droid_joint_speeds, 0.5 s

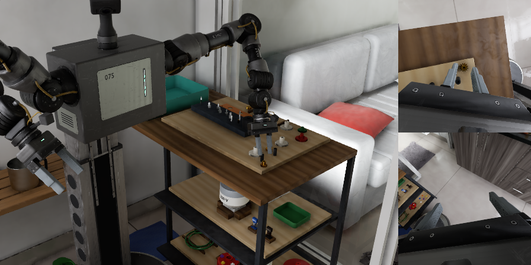R joints 1 145 -38 141 15 4 -84, 408 -392 367, 62 34 -71, 60 -78 15, 110. L joints -25 103 -20 122 -21 -10 -96, 363 488 82, 34 -19 -92, -49 -87 0, 32. Torso joints 772. Base. Camera 1281 -852 943, -62 65 -44, 72 69 0

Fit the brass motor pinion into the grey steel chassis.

[0.00, 0.00, 0.00, 0.00, 0.00, 0.00, 0.00, 0.00, -0.12, -0.12, 0.16, -0.06, -0.09, 0.00, -0.11, 0.71, 0.000, 0.000, 0.000, 0.000]
